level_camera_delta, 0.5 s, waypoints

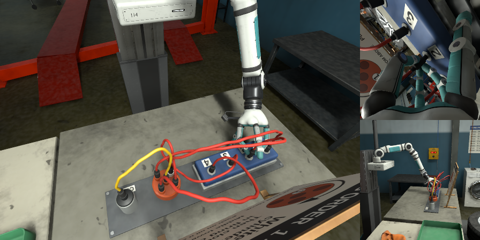R 268 535 329, -3 64 -77, 99 14 8, 13, tips 0 -14 145, 100 -32 140, 4 14 145, -10 12 145, -91 -29 144. Base. Camera 637, 2 75 66, 100 -2 0

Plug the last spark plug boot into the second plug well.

R498521501502500501487t500523483i497501502m493480486r513484488l501500500 B500500500
